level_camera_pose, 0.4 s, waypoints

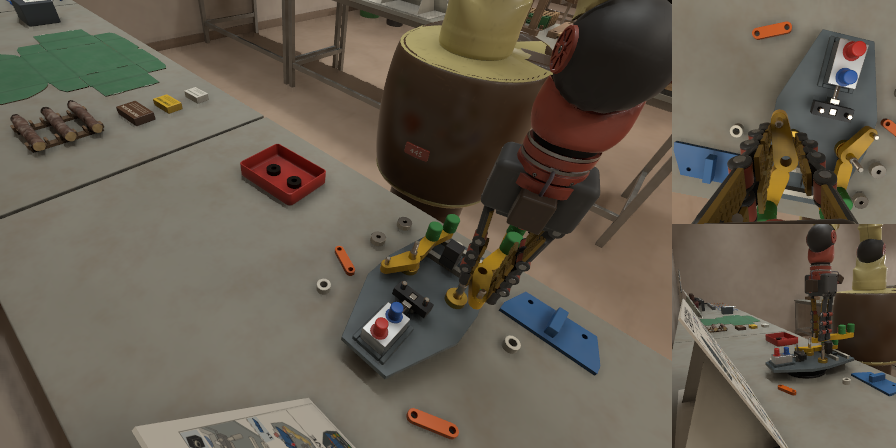R 223 359 283, 0 100 -1, -88 1 47, 25. Base. Camera 504, 6 70 71, 100 -8 0
R556590321500600499412501547025 B500500500

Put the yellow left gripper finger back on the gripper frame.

R555591324500600500408500538013
